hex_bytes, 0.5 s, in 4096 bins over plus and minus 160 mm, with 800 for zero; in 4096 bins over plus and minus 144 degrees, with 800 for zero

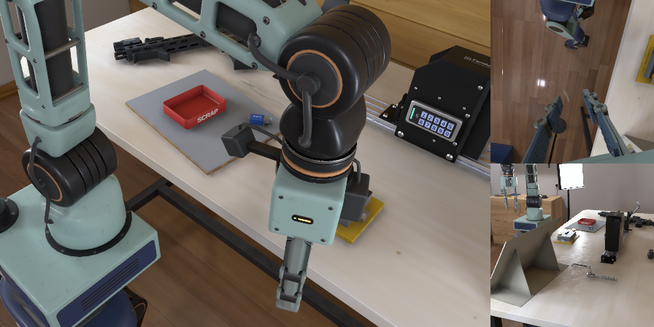R 73 454 302, 0 100 -1, 27 1 96, 44. Base. Camera 697, 2 68 73, 100 -4 0

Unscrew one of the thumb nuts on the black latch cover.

704E91A9A7FD806AF7B3D800800800
